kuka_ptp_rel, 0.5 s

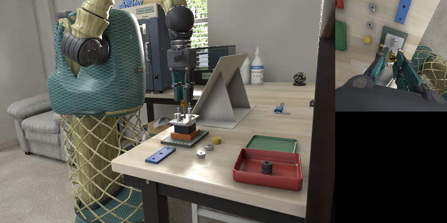R joints 154 -13 -15 129 -145 32 -127, 559 -279 914, 0 0 -100, -100 4 0, 21. Torso joints 545. Camera 901 -1020 1054, -47 85 -23, 88 47 -6

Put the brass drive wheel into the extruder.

PTP_REL {A1 -1.16, A2 0.65, A3 0.45, A4 0.15, A5 0.53, A6 -1.59, A7 -0.40}
GRIP(11.8)
